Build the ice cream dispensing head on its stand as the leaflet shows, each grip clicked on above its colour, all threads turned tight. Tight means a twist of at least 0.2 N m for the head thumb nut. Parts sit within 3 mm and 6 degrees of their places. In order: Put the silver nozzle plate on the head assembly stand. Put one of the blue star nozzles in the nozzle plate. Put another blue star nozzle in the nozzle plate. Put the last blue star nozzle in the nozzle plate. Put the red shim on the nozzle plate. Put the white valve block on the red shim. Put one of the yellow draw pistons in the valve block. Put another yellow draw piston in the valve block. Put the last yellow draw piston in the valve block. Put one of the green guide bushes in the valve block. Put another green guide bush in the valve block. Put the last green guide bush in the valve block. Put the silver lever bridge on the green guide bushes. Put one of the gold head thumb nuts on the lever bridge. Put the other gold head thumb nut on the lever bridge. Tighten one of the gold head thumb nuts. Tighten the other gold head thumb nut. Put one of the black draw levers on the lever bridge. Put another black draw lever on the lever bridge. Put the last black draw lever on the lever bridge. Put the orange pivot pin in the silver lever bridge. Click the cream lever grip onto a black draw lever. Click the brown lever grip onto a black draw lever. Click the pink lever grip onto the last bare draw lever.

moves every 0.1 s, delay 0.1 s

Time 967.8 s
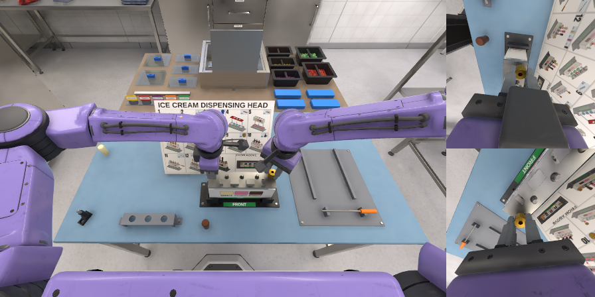C555 R537635323500600500424500565022e600537288 L488635324500600500509500600022e407566308 E500555

L500501500500500500500
hold
R499500500500499500512 L500500500500500500512
hold
hold
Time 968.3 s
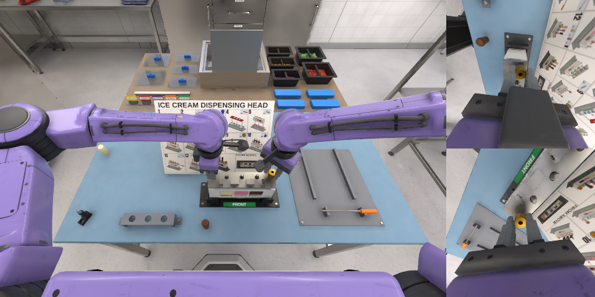C555 R537635323500600500424500565034e599537288 L488635324500600500510500599034e407566308 E500555

hold
R501500499500488500500 L501500499500488500500
R501500499500468500500e509513501 L500500499500467500500e502492500
R500500500500448500500 L500500500500447500500
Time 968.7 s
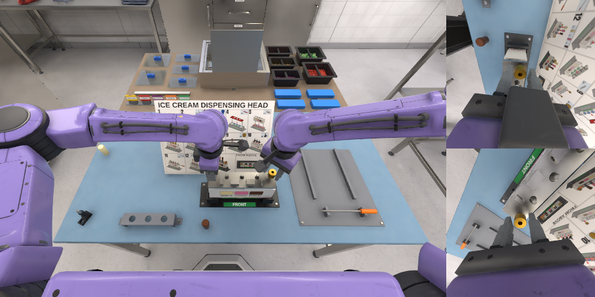C555 R537635323500600500423500563034e600537288 L489635324500600500508500600034e408565308 E500555

R500499500500437501500e514522501 L500500500500436500500
R500500501500433501500 L500499500500433500500
R500500500500432500500e512522501 L500500500500432500500e505480498
R500500500500432500500 L500500500500432500500
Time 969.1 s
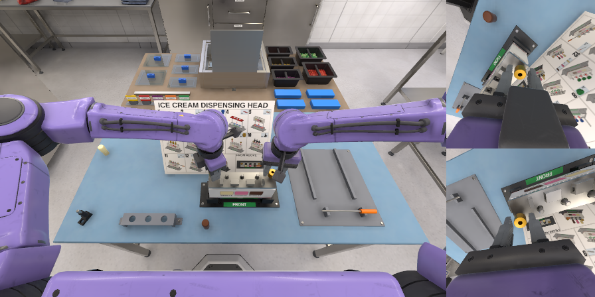C555 R537635323500600500400500504034e604543288 L489635324500600500446500584034e409560307 E500555

R500500500500432500500 L500500500500432500500e506479497
R500500500500432500500 L500499500500432500500
R500500500500432500500e508518501 L500499500500432500500e508478496
R500500500500432500500 L500500500500432500500
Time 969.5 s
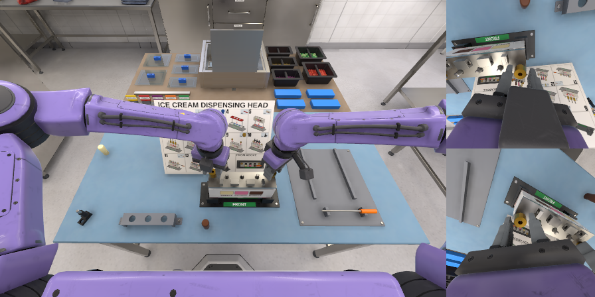C555 R537634323500600500427499432034e607549289 L489634324500600500402500521034e411552307 E500555

R500500500500432500500 L500500500500432500500e510478495
R500500500500432500500 L500500500500432500500
R500500500500432501500e506516499 L500500500500432500500e513476494
R500500499500432501500 L500500500500432500500
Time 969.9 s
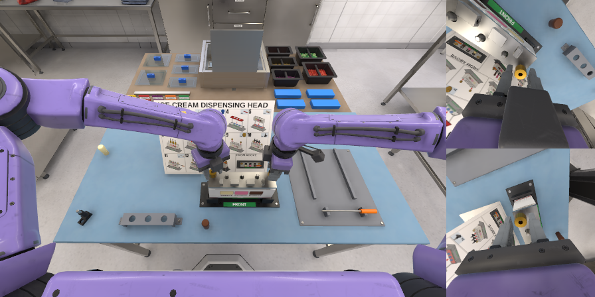C555 R537634323500600499496499400034e609554289 L489634324500600500416500446034e415544305 E500555

R500500500500432501500e506516499 L500499500500432500500e516476492
R500500500501432500500 L500499500500432500500
R500500500501432500500 L500499500500432500500e519476490
R500500500501432500500 L499500500500432500500
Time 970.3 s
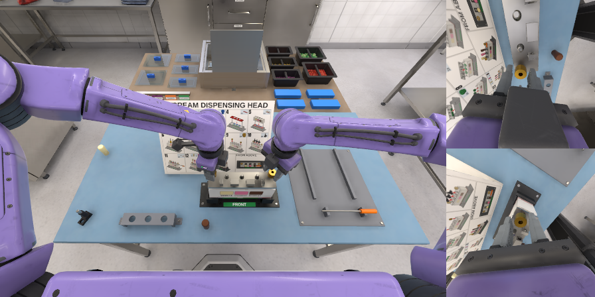C555 R537635323500600499568500427034e610559289 L489634324500600500479500402034e420536302 E500555

R500500500500432500500e504514499 L499500500500432500500e523477488
R500500500500432501500 L500500500500432500500
R500500499500432500500 L500500500500432500500
R500500500500432501500e503513499 L500499500500433500500e528479484
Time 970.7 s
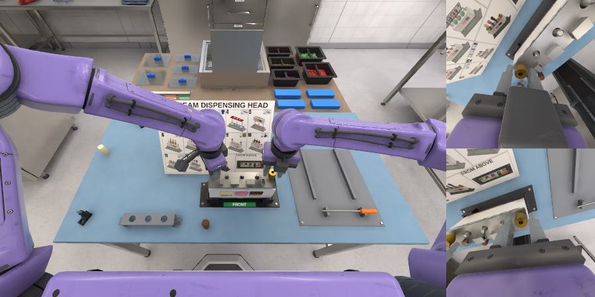C555 R537635323500600500600500496034e611564289 L489635324500600500555500416034e428528298 E500555

R500500500500432500500 L500499500500433500500
R500500500500432500500 L500499500500432500500e528483483
R500500500500432500500 L500500500500432500500
R500500500500432501500e503513498 L500500500500432500500
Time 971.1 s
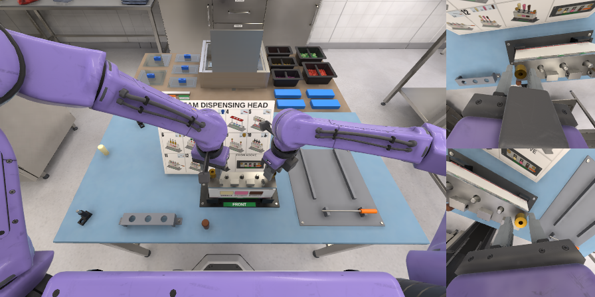C555 R537634323500600500573500568034e612567289 L489634324500600500598500479034e437521292 E500555

R500500500500432501500 L500500500500433500500
R500500499500444500500 L500500500501444500500
R500500499500464500500 L500499500501465500500
hold
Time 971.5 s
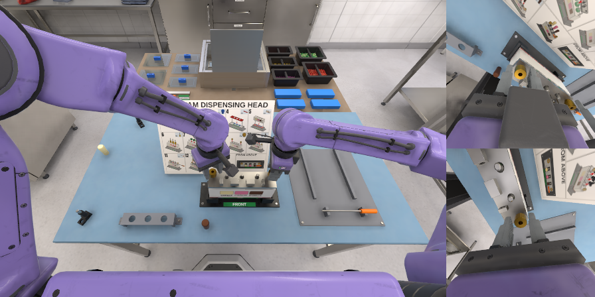C555 R537634323500600500506500600034e612571288 L489634324500600500585500553034e448517286 E500555

L499500500
hold
hold
R500500500500501500466 L500500500500500500466
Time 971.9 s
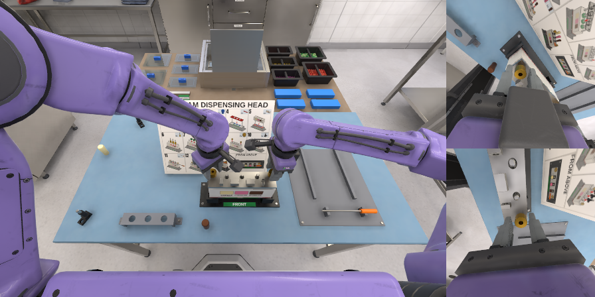C555 R537634323500600500492500600034e612571288 L489634324500600500577500564034e450516285 E500555

hold
R500500500
hold
L500500500
R500501500 L500501500
R500501501500511500500e500503500 L500501501500512500500e491503507
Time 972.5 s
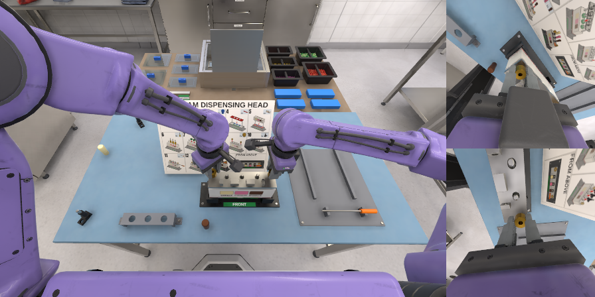C555 R537634323500600500493500600022e612571288 L489634324500600500577500564022e450516285 E500555

R500501501500532500500 L500501501500533500500
R500501501500552500500 L500501500499553500500
R500501501500564500500e498491501 L500501500499564500500
R500501501500567500500 L500501500499567500500
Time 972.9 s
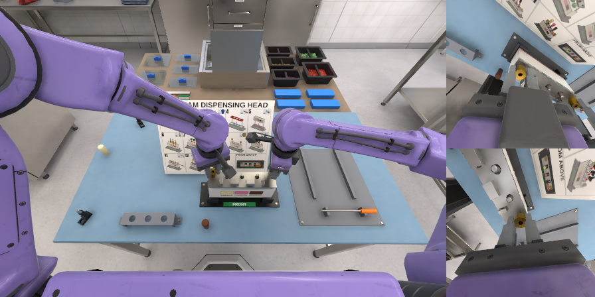C555 R537634324500600500529500596022e612571288 L489634324500600501595500530022e445517288 E500555

R500501500500568499500 L500501500499568500500e467517520
R500501500500568499500 L499501500499568500500
R500501500500568499500e498489501 L499501500499568501500
R500501500500568499500 L499501500500567501500
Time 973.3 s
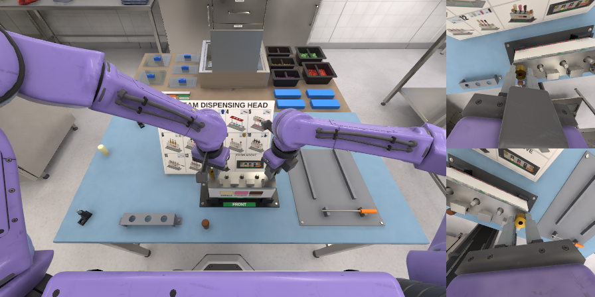C555 R537635324500600500588500547022e612567288 L489635324500600500589500454022e435522294 E500555

R500501500500568499500e498491501 L499501500500567501500e472525517
R500501500499569499500 L499501500500568500500
R500501500499568500500 L499501500500568501500
R499501500499568500500e496487501 L499501501500568500500e478526513
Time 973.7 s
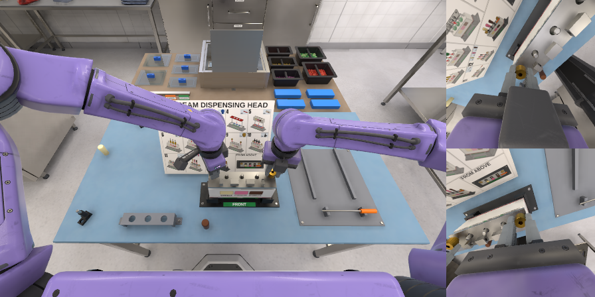C555 R537635324500600500596500471022e611563289 L489635324500600500531500405022e426530299 E500555

R499501500499568499500 L499501501500568500500
R499501500499568500500e496489501 L499501501500568500500e480528510
R499501500499569500500 L499501501500568501500
R499501500499568500500e496488501 L499501501500568501500e484527508
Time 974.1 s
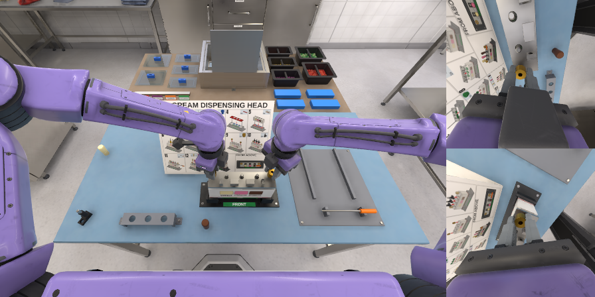C555 R537635324500600500547500412022e610559289 L489635324500600500454500411022e418538303 E500555

R499501500499568500500 L499501501500568500500
R499501500499568500500e494487501 L499501501500568500500
R499501500499568500500 L499501502500568500500
R499501501499568500500e494486501 L499501502500568500500e490525504
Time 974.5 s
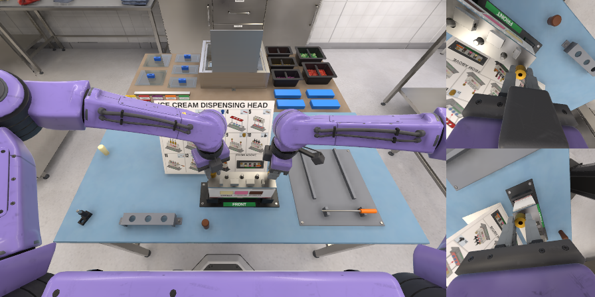C555 R537635324500600500471500404022e609554289 L489635324500600500405500469022e414547306 E500555

R499501501499568500500 L499501502500568500500
R499501501499568500500e493485501 L500501502500568501500e492525504
R499501501499568500500 L500501502500568501500
R499501501499569500500e492484500 L500501502500568501500
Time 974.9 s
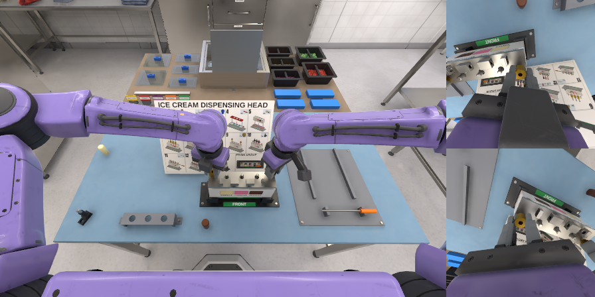C555 R537635324500600500412500453022e606549289 L489635324500600500411500546022e410554307 E500555

R499501501499569500500 L500501501500568500500
R499501501500568500500e489482499 L500501501500568500500e495523502
R499500501500568500500 L500501501500568500500
R499500501500556500500e490484499 L500501501500556500500
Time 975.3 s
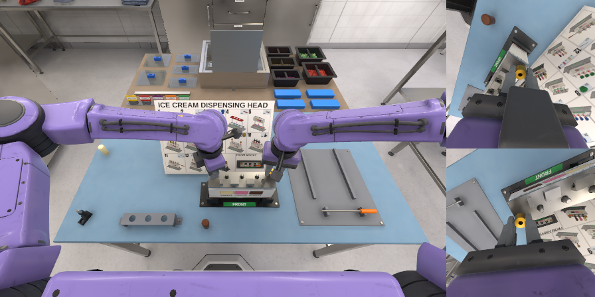C555 R537635324500600500404500529022e603542289 L488635324500600500469500595022e408562308 E500555

R500500501500536500500 L501501501500535500500
L501501501500516500500
hold
hold
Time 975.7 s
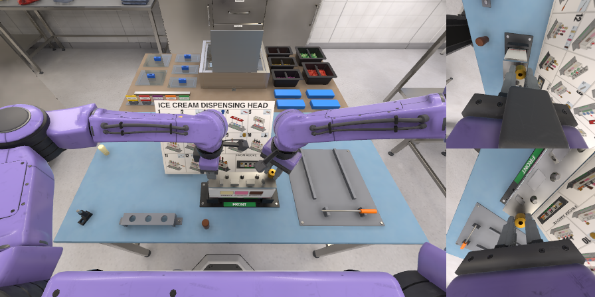C555 R537635324500600500424500565022e601539289 L489635324500600500510500600022e408566308 E500555

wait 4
R500500502
hold
hold
R500500502500500500512 L501500501500499500512
hold
hold
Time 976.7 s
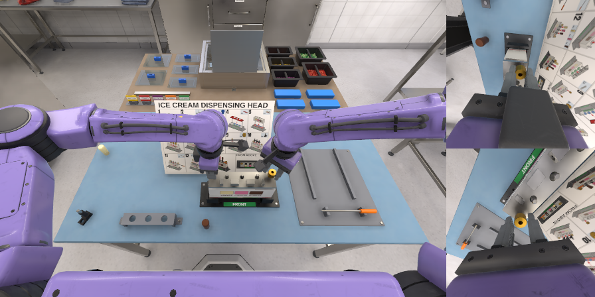C555 R537635324500600500424500565034e601539289 L489635324500600500510500599034e408566308 E500555

L500500499
R500500499500496500500 L500500498500496500500
R500499499500478500500 L500499498500478500500e501496500
R500500499500457500500 L500500500500457500500
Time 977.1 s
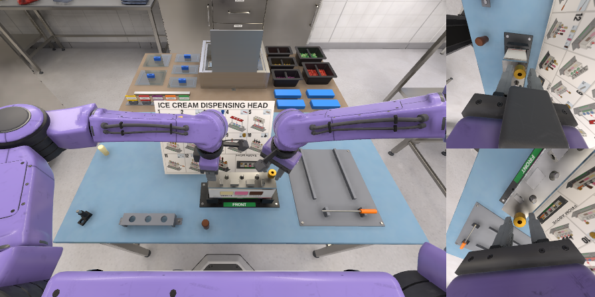C555 R537635324500600500423500563034e600539288 L489635324500600500507500600034e408566308 E500555

R500500500500441500500e512519501 L500500501500441500500
R500500500500434500500 L500500501500434500500
R500500500500433500500e512522501 L500499500500432500500e505480498
R500500500500432500500 L500499499500432500500
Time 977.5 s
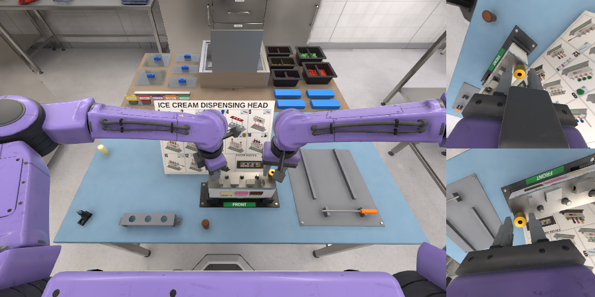C555 R537635324500600500400500504034e603543289 L489635324500600500446500584034e409561308 E500555

R500500500500432500500 L500500499500432500500
R500500500500432501500e509518500 L500500500500432500500e507478497
R500500500500432500500 L500500500500432500500
R500500500500432500500e508519500 L500500500500432500500e508480497
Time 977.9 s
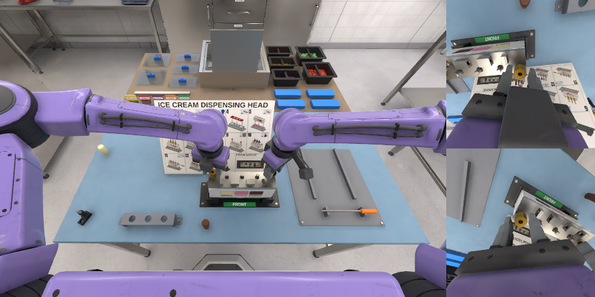C555 R537635324500600500427500432034e607549289 L489635324500600500402500521034e411553307 E500555

R500500500500432500500 L500500500500432500500
R500500500500432500500 L500500500500432500500
R500500500500432501500e506515499 L500499500500432500500e513476494
R500500500500432501500 L500499500500432500500
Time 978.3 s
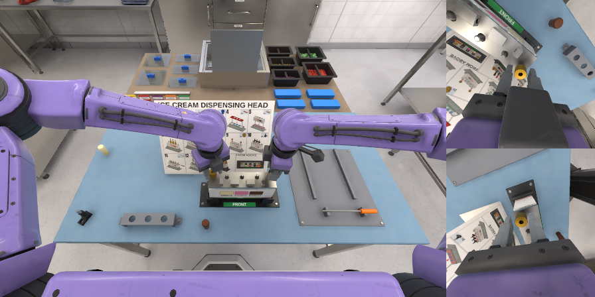C555 R537635324500600500496500400034e609555289 L489635324500600500416500446034e414546305 E500555

R500500500500432501500e505516499 L500499500500432500500e514477493
R501500500501432500500 L500500500500432500500
R500500500501432500500e503515500 L500500500500432500500
R500500500501432500500 L500500500500432500500
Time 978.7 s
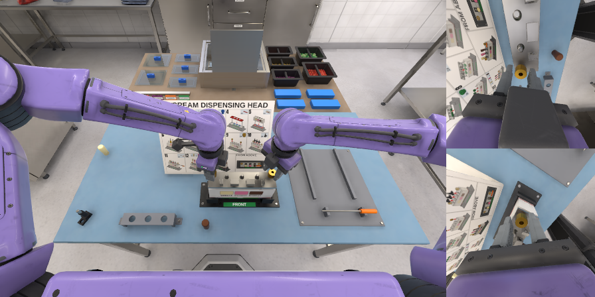C555 R537635324500600500568500427034e610559289 L489635324500600500479500402034e419538303 E500555

R500500500500432500500 L499499500500432500500e521476488
R500500500500432500500 L499499500500432500500
R500500500500432500500e503513499 L500499500500432500500e524478487
R500500500500432501500 L500500500500433500500
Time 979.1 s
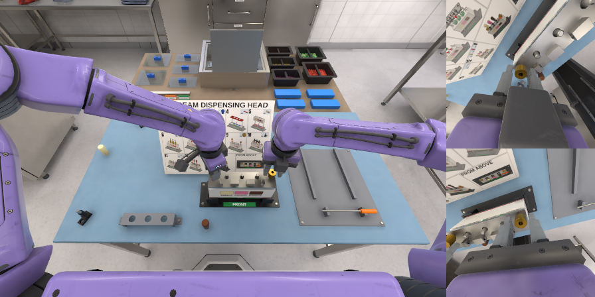C555 R537635324500600500600500496034e611563289 L489635324500600500555500416034e426529299 E500555

R500500500500432501500 L500500500500433500500
R500500500500432500500e502513499 L500500500500433500500e529481483
R500500499500432500500 L500499500500432500500
R500500499500432500500 L500499500500432500500
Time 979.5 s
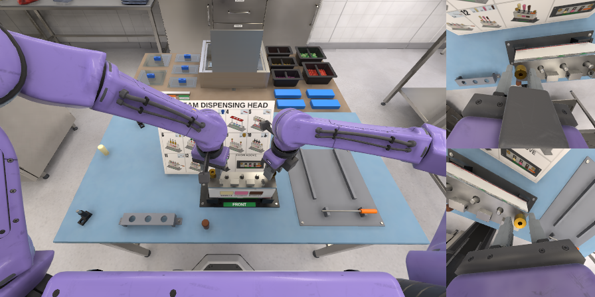C555 R537635324500600500573500568034e612567289 L489635324500600500598500479034e436522294 E500555

R500500500500432501500e502512499 L500500501500432500500e530487482
R500500500500435501500 L500500500501436500500
R500500500500454501500 L500500500501454500500
R500500500500475500500
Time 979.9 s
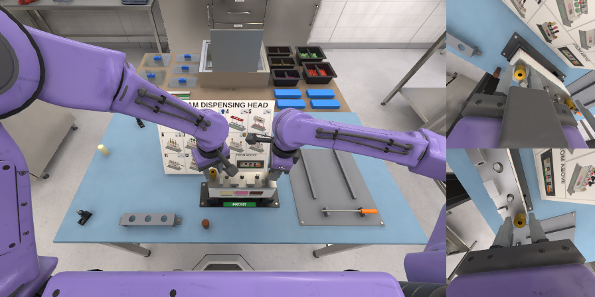C555 R537635324500600499506501600034e612571288 L489635324500600500585500553034e446517288 E500555

L500500500500492499500
L499500500
hold
R500500500500500500466 L500500500500500500466
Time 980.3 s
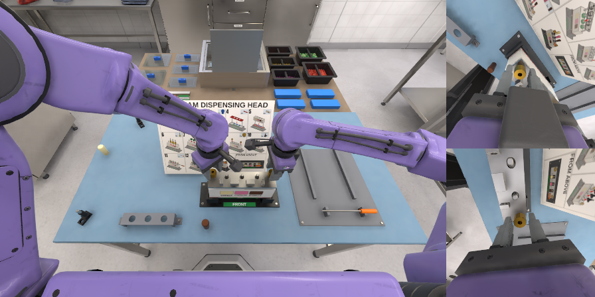C555 R537635324500600499492501600034e612572288 L489635324500600500577500564034e449516286 E500555

hold
hold
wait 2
R500500501 L501501500
R500501501501504500500 L501501501500504500500
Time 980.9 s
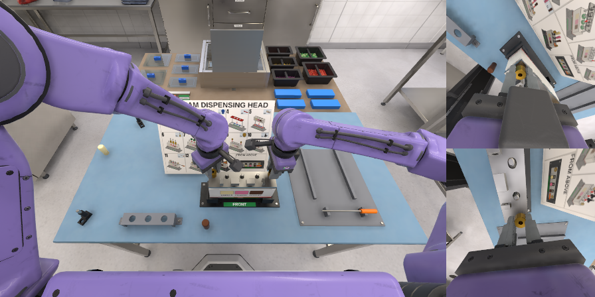C555 R537635324500600499492501600022e613572288 L489635324500600500577500564022e449516286 E500555

R500501501501522500500e500500501 L501501501500522500500
R500501501501543500500 L501501501500543500500
R500501501500559500500 L501501500500560500500e472511518
R500501501500566500500e498491501 L500501500500566500500
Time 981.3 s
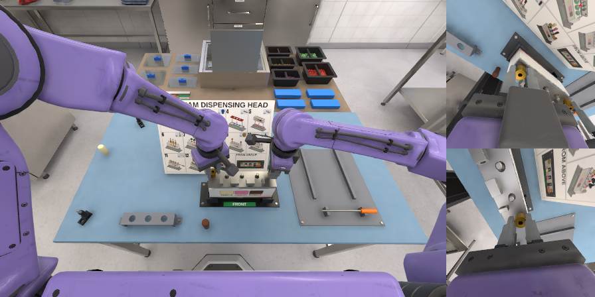C555 R537635324500600499521501598022e612572289 L489635324500600500592500540022e446517287 E500555

R500501501500568499500 L500501500499568501500
R500501501500568499500e499490501 L500501500499569501500
R500501501500568499500 L500501500499569501500
R500501501500569499500e498490501 L499501500499569500500e468523519
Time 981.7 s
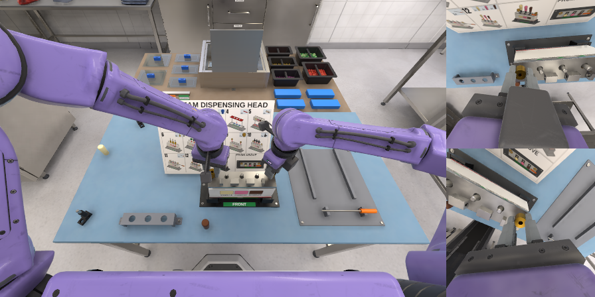C555 R537635324499600500583501556022e612568289 L489635324500600501593500464022e436522293 E500555

R500501501500569499500 L499501500499568500500
R500501501500569499500 L499501500499568500500e471527517
R500501501500568499500 L498501501500568500500
R500501501499568499500e497489501 L498501501500568500500e475528513
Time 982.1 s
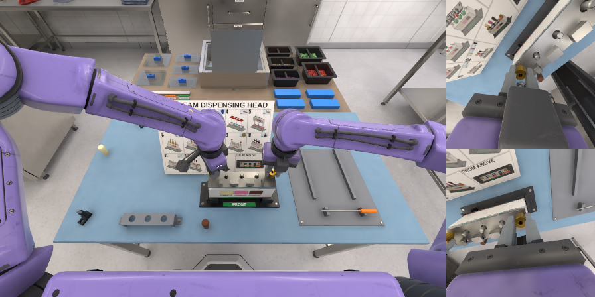C555 R536635324499600500598501480022e611565289 L489635324500600500540500408022e427529299 E500555

R500501501499568499500 L498501501500568500500
R500501501499568499500e497489501 L498501501500568501500e480529511
R500501501499568499500 L498501502500568501500
R500501501499568499500e496488501 L498501502500568501500
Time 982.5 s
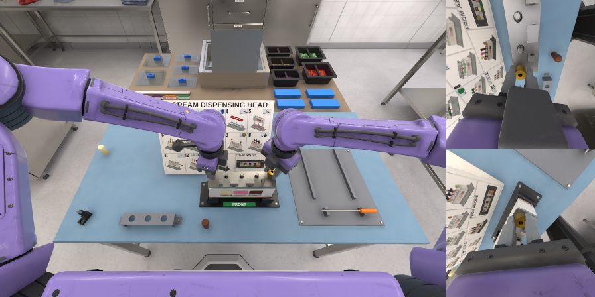C555 R537635324499600500556500417022e610560289 L489635324500600500464500407022e419538303 E500555

R500501501499568499500 L498501502500568500500
R500501501499569499500e495486501 L498501502500568500500
R500500501499568499500 L499501502500568500500
R500500501499568500500e495486501 L499501503500568500500e489525504
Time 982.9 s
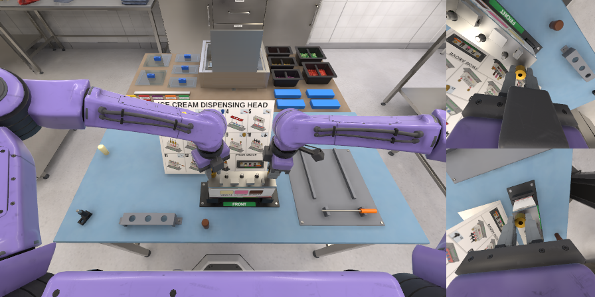C555 R537635324500600500480500402022e609556289 L489635324500600500408500460022e414546306 E500555

R500500501499568500500 L499501503500568500500
R499500501500568500500e494485500 L499501503500568500500e491525504
R499500501500569500500 L500501502501568500500
R500500501500568500500e493484500 L500501502501568500500e494524502
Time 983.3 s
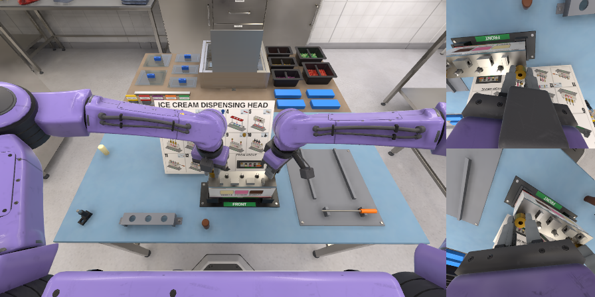C555 R537635324500600500417500444022e607551289 L489635324500600500407500536022e411554307 E500555

R500500501500568500500 L500501502500568500500
R500500501499568500500e491483499 L501501502500568500500e496523502
R500500501499568500500 L501501502500568500500
R500500501500565500500e490483499 L501501502500565500500e497522501
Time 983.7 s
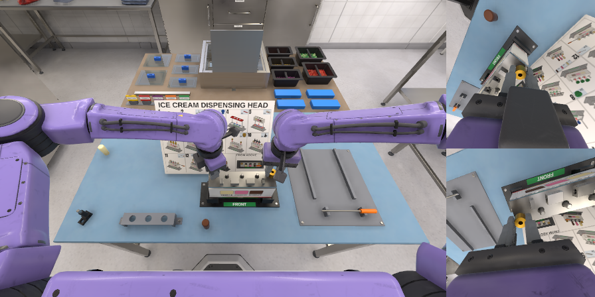C555 R537635324500600500402500520022e604545289 L488635324500600500460500592022e408561308 E500555

R500500502500547500500 L501501501500547500500
hold
hold
R500500502500502500500
